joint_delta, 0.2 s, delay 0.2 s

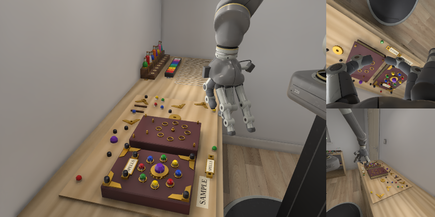R joints 11 10 -6 140 -7 35 -120, 381 -96 160, -1 0 -100, -5 100 0, 31, tips 0 -33 158, 30 125 157, 0 22 160, -30 125 157. Torso joints 799. Base. Camera 707 467 502, -22 -85 -47, -97 24 3

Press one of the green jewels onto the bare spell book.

R509546512527539410507491t500506500i500499501m500497499r500499501 B500500500
